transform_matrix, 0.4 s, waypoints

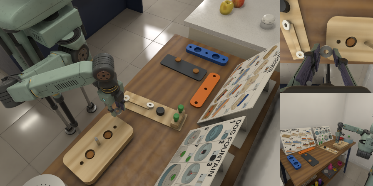R 592 -117 963, 0 1 -100, 1 -100 -1, 32. Base. Camera 993 -408 1689, -41 45 -80, 80 59 -8
matrix: 1.000 0.009 0.002 0.592 0.009 -1.000 0.010 -0.117 0.003 -0.009 -1.000 0.963; gripper: 0.032
base: 0.000 0.000 0.000

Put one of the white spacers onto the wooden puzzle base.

matrix: 0.996 -0.086 -0.001 0.597 -0.086 -0.996 -0.001 -0.252 -0.001 0.001 -1.000 0.976; gripper: 0.029
